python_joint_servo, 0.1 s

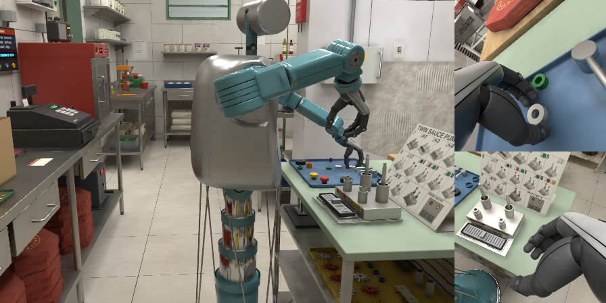R joints 96 107 -73 134 -63 77 -145, 258 -323 334, -35 43 -83, 94 13 -33, 40, tips 15 19 125, 21 74 125, 4 74 125. L joints 67 56 -94 72 45 -36 64, 555 450 19, 0 0 -100, -94 -33 0, 40, tips 15 -19 124, 24 -75 125, 6 -75 125. Torso joints 402. Base. Camera -54 -1414 529, 1 97 -23, 100 -1 0
right.servo_j([1.684, 1.870, -1.275, 2.339, -1.093, 1.351, -2.535])
right.gripper.move(0.040)
right.move_thumb(0.015, 0.019, 0.125)
right.move_index(0.021, 0.074, 0.125)
right.move_middle(0.004, 0.074, 0.125)
left.servo_j([1.163, 0.980, -1.636, 1.249, 0.782, -0.623, 1.117])
left.gripper.move(0.040)
left.move_thumb(0.015, -0.019, 0.124)
left.move_index(0.024, -0.075, 0.125)
left.move_middle(0.006, -0.075, 0.125)
torso.move(0.402)
base.move(0.000, 0.000, 0.000)

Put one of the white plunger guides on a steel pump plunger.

right.move_middle(0.004, 0.074, 0.124)
left.servo_j([1.161, 0.980, -1.636, 1.248, 0.780, -0.623, 1.118])
left.gripper.move(0.039)
left.move_thumb(0.015, -0.021, 0.124)
left.move_index(0.024, -0.073, 0.125)
left.move_middle(0.006, -0.073, 0.125)
